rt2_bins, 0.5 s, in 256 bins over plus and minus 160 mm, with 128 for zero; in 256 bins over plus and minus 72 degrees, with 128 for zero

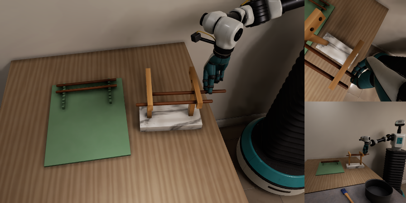R 472 -594 200, 70 13 -70, -66 -27 -70, 6, tips 15 39 125, 22 60 126, 3 60 126, -10 40 66, -21 39 59. Base. Camera 1159 -616 924, -61 -17 -77, -28 96 1

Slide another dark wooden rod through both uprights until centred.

0 131 119 128 128 128 128 255 128 128 128 128 128 128 128 128 128 128 128 128 128 128 128 128 128 128
